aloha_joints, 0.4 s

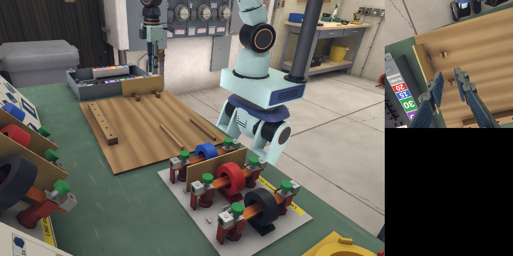R joints 18 22 -33 116 17 47 -58, 322 -304 154, 0 1 -100, 5 100 1, 26. Torso joints 412. Base. Camera 816 727 491, -50 -72 -48, -83 55 5
[0.322, 0.384, -0.574, 2.017, 0.289, 0.823, -1.010, 0.19, 0.412, 0.000, 0.000, 0.000]

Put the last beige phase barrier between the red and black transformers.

[0.472, 0.503, -0.546, 1.890, 0.344, 0.839, -1.143, 0.19, 0.412, 0.000, 0.000, 0.000]
